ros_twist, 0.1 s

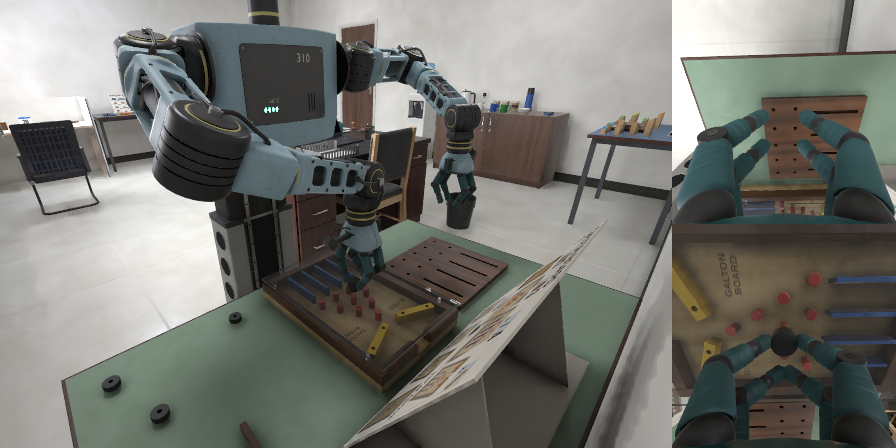R 309 18 860, -2 1 -100, -100 0 2, 21, tips 19 -18 130, 19 19 131, -19 5 126, -19 -5 126. L 288 413 929, 0 0 -100, 100 -3 0, 30, tips 18 23 131, 19 -23 131, -19 -23 131, -19 23 131. Base. Camera 722 -417 1256, -68 61 -41, 67 74 -2

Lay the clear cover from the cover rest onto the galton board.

right_twist: {linear: {x: -0.003, y: 0.003, z: -0.023}, angular: {x: 0.00, y: 0.00, z: 0.00}}
right_gripper: {position: 0.006}
right_thumb: {thumb_x: 0.000, thumb_y: 0.000, thumb_z: 0.000}
right_index: {index_x: 0.000, index_y: 0.000, index_z: 0.000}
right_middle: {middle_x: 0.000, middle_y: 0.000, middle_z: 0.000}
right_ring: {ring_x: 0.000, ring_y: 0.000, ring_z: 0.000}
left_twist: {linear: {x: 0.000, y: 0.000, z: 0.000}, angular: {x: 0.00, y: 0.00, z: 0.00}}
left_gripper: {position: 0.030}
left_thumb: {thumb_x: 0.000, thumb_y: 0.000, thumb_z: 0.000}
left_index: {index_x: 0.000, index_y: 0.000, index_z: 0.000}
left_middle: {middle_x: 0.000, middle_y: 0.000, middle_z: 0.000}
left_ring: {ring_x: 0.000, ring_y: 0.000, ring_z: 0.000}
cmd_vel: {linear: {x: 0.000, y: 0.000}, angular: {z: 0.00}}
